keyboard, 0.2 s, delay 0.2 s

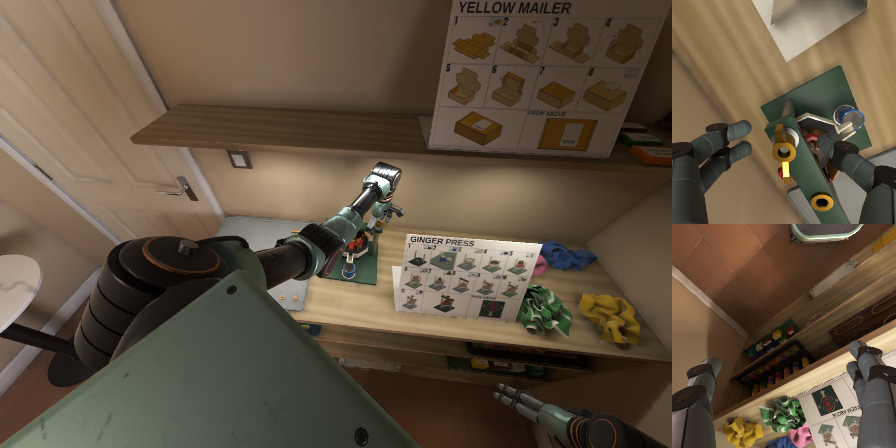R 445 669 17, 17 97 19, -75 0 66, 126, tips 0 -75 146, 12 74 147, -12 74 147. L 158 641 568, 5 100 5, -64 7 -76, 64, tips 0 41 140, 12 -40 141, -12 -40 141. Base. Head 41 48. Camera 1705, 0 74 67, 100 0 0

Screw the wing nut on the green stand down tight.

L> a1 r9 s1 k1 j1 x1
